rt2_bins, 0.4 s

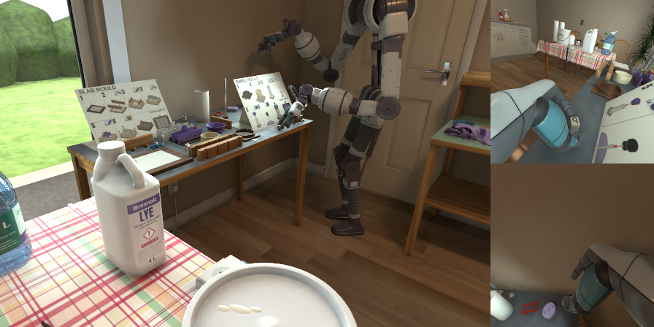R 598 -307 1132, 49 47 -73, 70 -72 1, 25, tips 22 26 153, 22 89 155, 9 54 93. L 517 222 780, 65 3 -76, 5 -100 0, 24, tips 22 -27 153, 22 -89 155, 8 -54 93. Base. Camera 709 1972 1304, 0 -92 -40, -100 0 1

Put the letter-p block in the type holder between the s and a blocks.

0 128 128 128 128 128 128 202 128 128 128 128 128 128 128 128 128 128 128 133 128 128 128 202 128 128 128 128 128 128 128 128 128 128 128 128
